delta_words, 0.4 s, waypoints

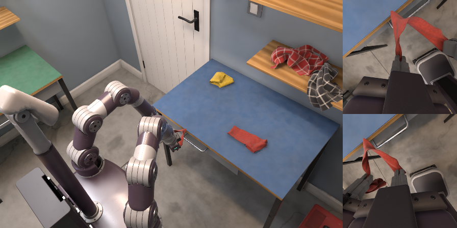R -93 1269 845, 14 96 26, 46 17 -87, 2. L -153 1283 946, 26 96 10, 0 11 -99, 5. Base. Camera 2066, -7 76 65, 100 9 0

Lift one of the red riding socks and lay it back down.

R left 4 up 2 near 5 tipaway 0 close 2 L left 2 up 4 near 2 tipaway 1 close 1 B495500500
